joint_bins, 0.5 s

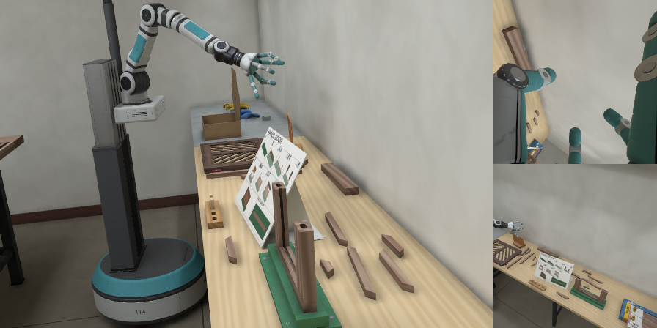R joints 34 24 97 -58 -12 86, 724 -400 409, 84 -36 -41, 10 -64 76, 85, tips 0 -51 147, 112 -36 130, 29 41 146, -30 41 146, -113 -37 129. Torso joints 738. Base. Camera 601 -2573 644, -1 96 -27, 100 -1 -8

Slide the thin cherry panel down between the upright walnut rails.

126 126 131 128 134 123 123 128 133 128 128 128 128 125 125 129 131 124 129 128 128 128 128 128 128 128
